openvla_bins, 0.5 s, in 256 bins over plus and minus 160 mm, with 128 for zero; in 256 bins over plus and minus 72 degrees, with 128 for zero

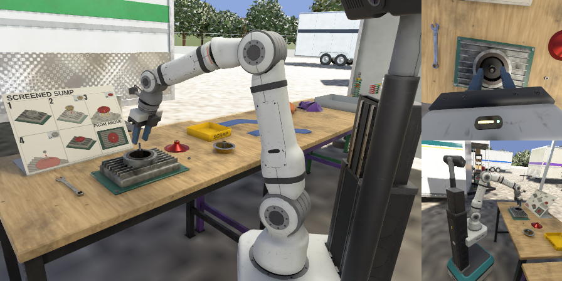R -249 -6 1022, -32 81 49, 56 -26 79, 38. Base. Camera 461, 3 -95 -32

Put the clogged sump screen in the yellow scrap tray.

128 157 138 128 128 128 88 128 128 128
